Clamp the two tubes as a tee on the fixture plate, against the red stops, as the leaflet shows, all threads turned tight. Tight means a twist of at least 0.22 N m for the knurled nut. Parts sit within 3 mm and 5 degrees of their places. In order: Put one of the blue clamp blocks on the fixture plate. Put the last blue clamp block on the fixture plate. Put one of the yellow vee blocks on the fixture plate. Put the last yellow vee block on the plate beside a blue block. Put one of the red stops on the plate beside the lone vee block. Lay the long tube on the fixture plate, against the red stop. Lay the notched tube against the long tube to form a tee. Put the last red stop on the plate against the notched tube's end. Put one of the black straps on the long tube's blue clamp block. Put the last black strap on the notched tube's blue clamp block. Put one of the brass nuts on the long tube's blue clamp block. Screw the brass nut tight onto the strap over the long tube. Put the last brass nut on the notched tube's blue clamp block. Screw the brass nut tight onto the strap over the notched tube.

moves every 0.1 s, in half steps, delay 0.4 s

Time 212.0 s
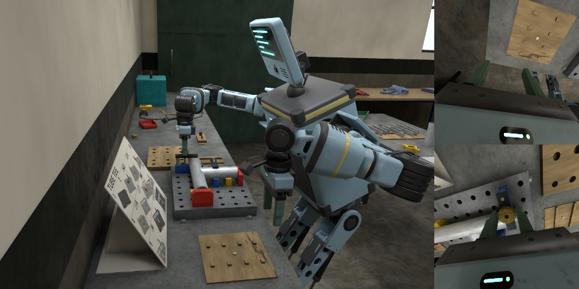C519 R471626595499600500491500600046e497576668 L540609438500600500484500599069e613575430

R499462501
R496444510
R493434521e510466513
R489442537
R488456544
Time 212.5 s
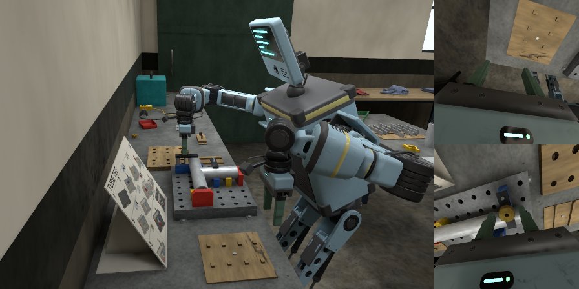C519 R471622596499600500491500600050e497575668 L540609438500600500484500599069e613575430

R490472540
R492480531
R495488520
R497492511
R499496504
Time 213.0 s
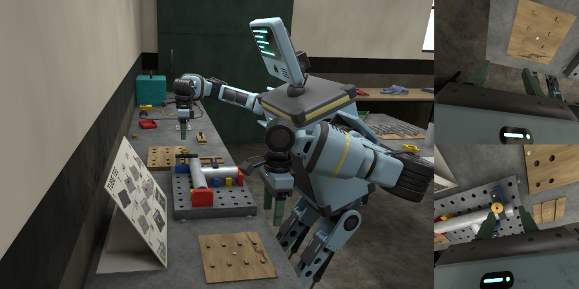C519 R469610604499600499491501600050e500569672 L540609438500600500484500599069e613575430

hold
hold
hold
B500498501
B499494503
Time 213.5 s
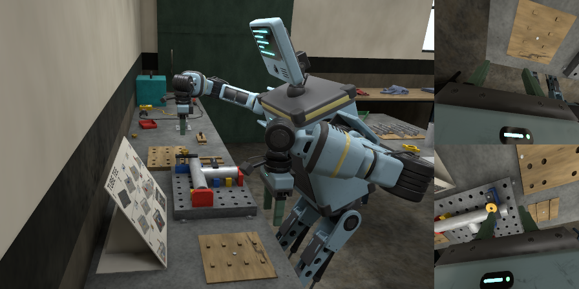C519 R468607607499600499491500600050e502569675 L540609438500600500484500599069e613575430

B499490505
B498486506
B498482508
B497479510
B497476511
B497472512
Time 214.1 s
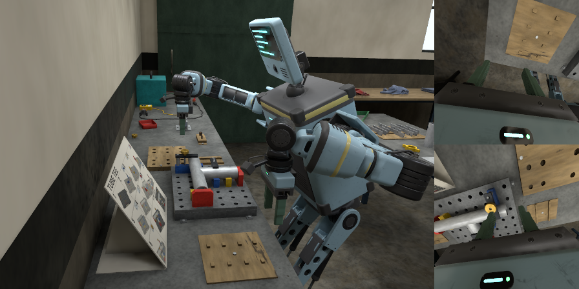C519 R467607609499600500490500599050e500569677 L541609441500600500483500599069e615575434

B497470514
B496467515
B496466516
B496464517
B496463517
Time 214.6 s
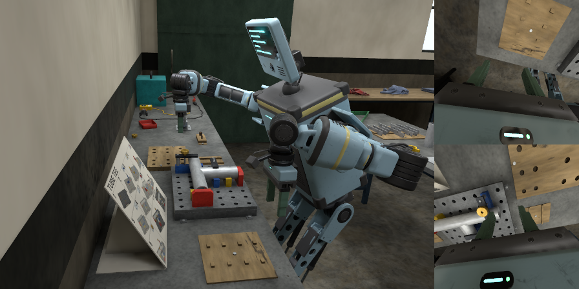C519 R464607617499600500485500599050e493569686 L545610452500600500478500598069e619575448

B496461518
B496461518
B496461518
B495462517
B496463517
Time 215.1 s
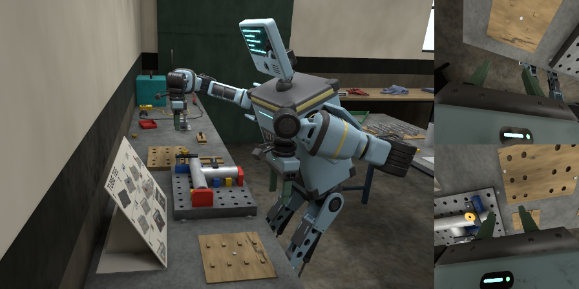C519 R458607628499600500479500598050e483569698 L550610468500600500472500596069e624575469

B496465516
B496466516
B496468515
B497470514
B497473512
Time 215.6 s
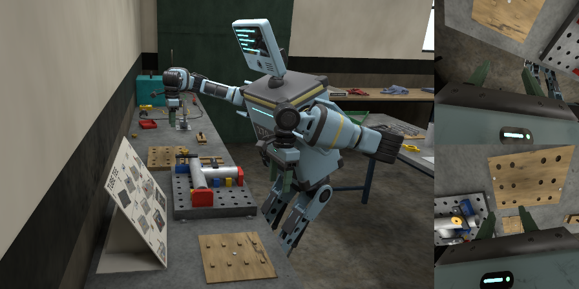C519 R452607638499600499473500596050e472569711 L553609485500600500466500594069e627575491

B497477510
B498481509
B498484508
B499488506
B499492504
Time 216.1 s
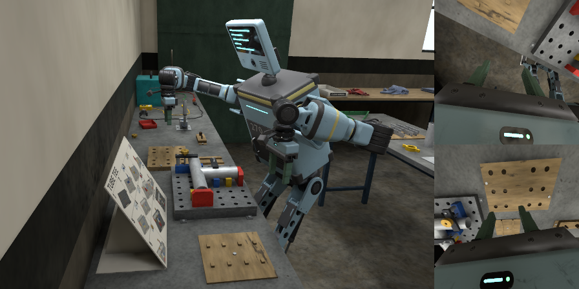C519 R446607646500600499468500595050e463569719 L555609499500600500462500592069e629575507

B499496502
hold
hold
hold
hold
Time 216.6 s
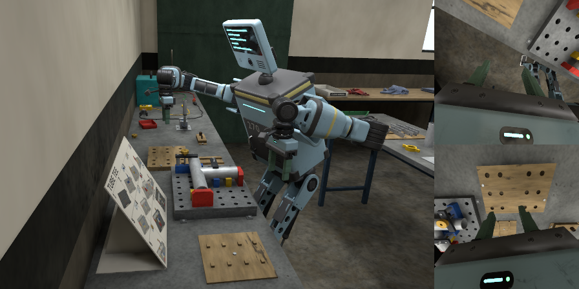C519 R444607649500600499466500594050e460569722 L556609503500600500460500592069e629575514

hold
hold
R499500501500500500504
R489500517500496500500
R477502536501490499500
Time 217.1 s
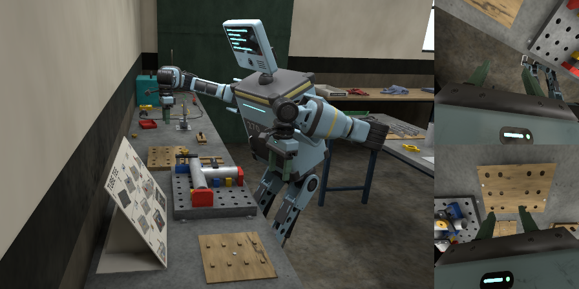C519 R444607649500600499466500594050e460569722 L556609503500600500460500592069e629575513

R466504553501478496500
R459508563501464496500
R458510567503452494500
R458512567504446496500
R458512567504442496500
R459514566506442497500
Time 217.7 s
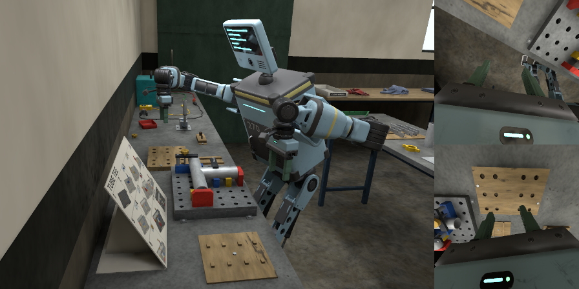C519 R439608657501600500455501589054e462571729 L556609503500600500460500592069e629575514

R459518566506442497500
R458518567507442496500e509502520
R456518566508442497500
R456520566507442498500
R458524565507444498500
